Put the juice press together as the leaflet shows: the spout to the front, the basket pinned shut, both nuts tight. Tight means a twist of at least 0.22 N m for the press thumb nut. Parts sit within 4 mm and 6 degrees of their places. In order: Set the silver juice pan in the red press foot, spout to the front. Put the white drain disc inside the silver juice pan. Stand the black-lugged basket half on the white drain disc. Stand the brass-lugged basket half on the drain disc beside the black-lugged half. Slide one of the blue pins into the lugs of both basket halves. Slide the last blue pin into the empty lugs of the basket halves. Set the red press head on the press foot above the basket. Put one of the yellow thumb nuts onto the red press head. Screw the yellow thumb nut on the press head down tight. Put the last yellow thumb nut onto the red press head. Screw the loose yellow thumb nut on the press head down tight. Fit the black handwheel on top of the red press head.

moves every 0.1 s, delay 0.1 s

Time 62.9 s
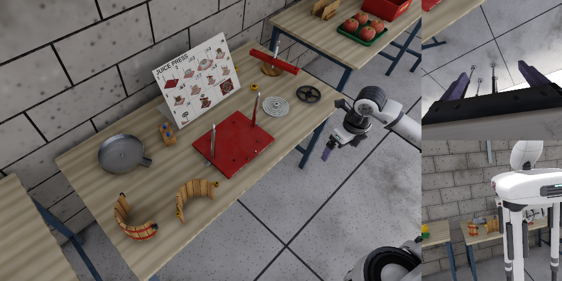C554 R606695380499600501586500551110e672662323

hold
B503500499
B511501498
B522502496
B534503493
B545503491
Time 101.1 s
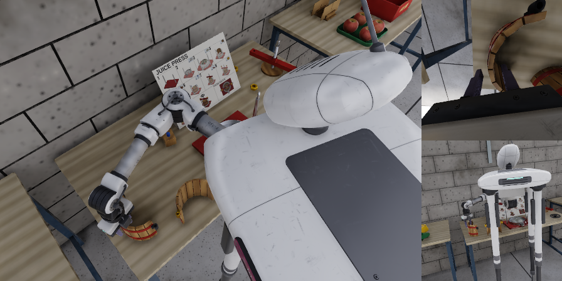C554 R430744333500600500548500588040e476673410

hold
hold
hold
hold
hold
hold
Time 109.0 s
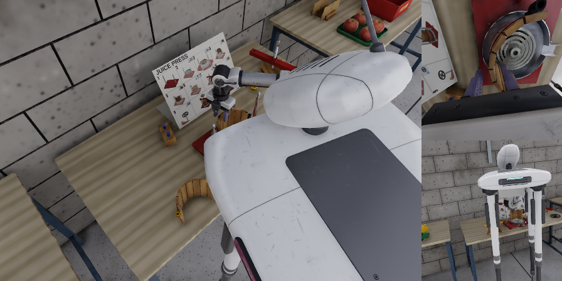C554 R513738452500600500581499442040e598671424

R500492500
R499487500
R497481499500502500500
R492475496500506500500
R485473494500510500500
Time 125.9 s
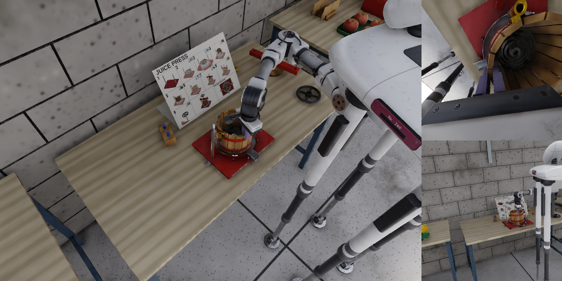C554 R539737425499600500447500585009e581682505

R501502500
hold
R500502500
hold
R500499500
hold
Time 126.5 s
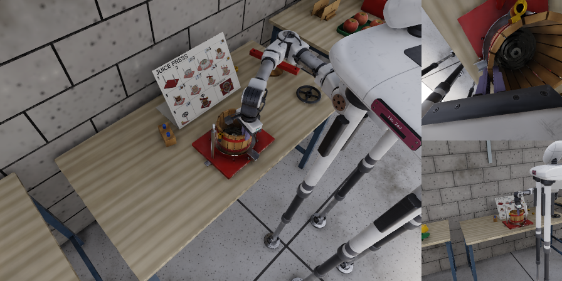C554 R539738425499600500447500585009e581683505

hold
hold
R500500500500500500531
hold
hold
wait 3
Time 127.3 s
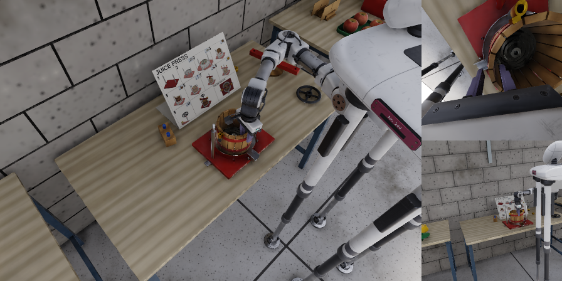C554 R539738425499600500447500585040e581683505

hold
R500498500
R500494500
R500486500
R499479501500501500500
R493474506500504501500
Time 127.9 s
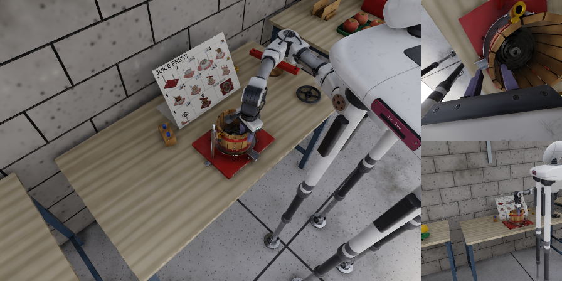C554 R539735425499600500447500585040e581681505

R485473512499507502500
R474478520499510503500
R464485528498512503500
R455493535498514503500
R450499538499516504500
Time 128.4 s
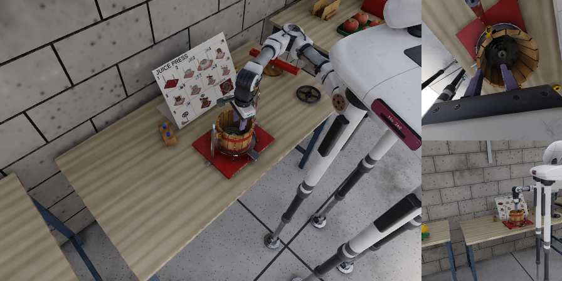C554 R529723433496600498458500591040e583676507

R446504533499516505500
R443508525500516505500e484508492
R441513514500515505500
R438517505500516505500
R436519498500516506500
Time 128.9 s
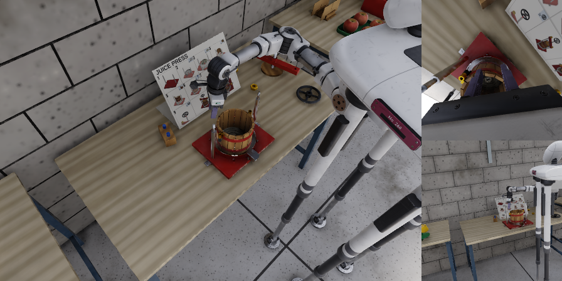C554 R501726447489599498485500599040e578678504

R436520494501516506500
R436521492501515506500
R438521492501515506500
R445522493501513505500
R455522494501511504500
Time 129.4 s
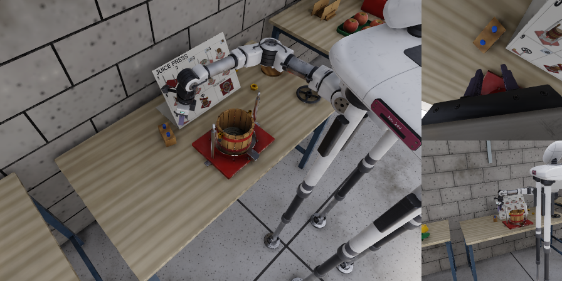C554 R469736445481598503513500599040e559682488

R469521496501507503500
R481519497501505502500
R491514498501502502500
R497509499
hold
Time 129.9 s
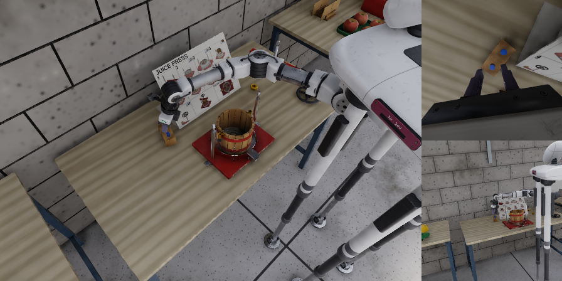C554 R454745444478597506525499597040e550686476

R500502500
hold
hold
R500503499500500500494
R500508499
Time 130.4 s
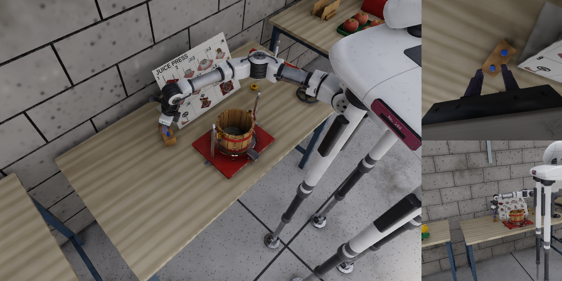C554 R454746444477597507525499597040e550686477

R501515499
R501519499499501501500
R500521499
R500520500e501514499
R500515500
